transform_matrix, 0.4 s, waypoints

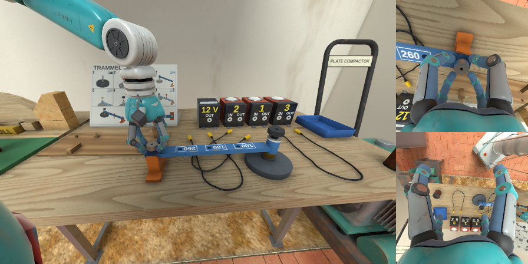R 422 -268 415, 0 0 -100, 0 100 0, 126, tips 0 -73 123, 72 0 123, 0 72 123, -72 0 123. L 312 318 89, 0 1 -100, -99 -11 0, 37, tips 0 26 123, 25 0 123, 0 -25 123, -26 0 123. Base. Head 36 28. Camera 150 54 277, 71 52 -47, 59 -81 0
right matrix: -1.000 0.000 -0.002 0.422 0.000 1.000 0.002 -0.268 0.002 0.002 -1.000 0.415; gripper: 0.126; thumb: 0.000 -0.073 0.123; index: 0.072 0.000 0.123; middle: 0.000 0.072 0.123; ring: -0.072 0.000 0.123
left matrix: 0.113 -0.994 0.002 0.312 -0.994 -0.113 0.007 0.318 -0.007 -0.002 -1.000 0.089; gripper: 0.037; thumb: 0.000 0.026 0.123; index: 0.025 0.000 0.123; middle: 0.000 -0.025 0.123; ring: -0.026 0.000 0.123
base: 0.000 0.000 0.000
head: 0.627 0.489

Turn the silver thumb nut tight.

left matrix: 0.832 -0.555 0.000 0.311 -0.555 -0.832 0.006 0.318 -0.003 -0.005 -1.000 0.088; gripper: 0.038; index: 0.026 0.000 0.123; middle: 0.000 -0.026 0.123; ring: -0.025 0.000 0.123
